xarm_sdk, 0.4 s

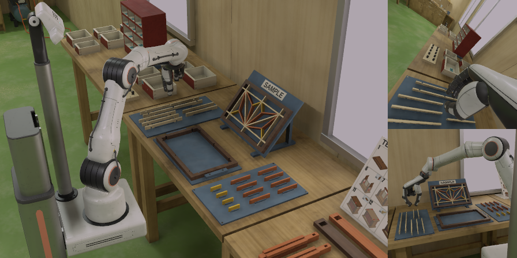R 503 543 149, 2 6 -100, 21 98 6, 19, tips 22 44 176, 34 83 178, 9 84 178, -14 57 94, -30 56 85. Base. Camera -160 -1535 1233, 30 80 -51, 93 -36 -2
arm.set_servo_cartesian([503.3, 543.0, 148.6, 176.7, 0.2, 167.9])
arm.set_gripper_position(116)
arm.move_thumb(21.5, 44.0, 176.2)
arm.move_index(34.0, 83.3, 178.3)
arm.move_middle(8.7, 84.3, 178.1)
arm.move_ring(-13.7, 56.9, 94.0)
arm.move_little(-30.1, 55.6, 84.6)
base.move(0.0, 0.0, 0.0)

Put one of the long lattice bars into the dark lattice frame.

arm.set_servo_cartesian([499.5, 631.0, 99.8, 174.5, -0.2, 183.2])
arm.set_gripper_position(74)
arm.move_thumb(21.6, 50.6, 175.9)
arm.move_index(33.2, 81.6, 177.7)
arm.move_middle(8.7, 81.8, 177.5)
arm.move_ring(-14.7, 56.9, 94.0)
arm.move_little(-30.1, 55.1, 85.0)
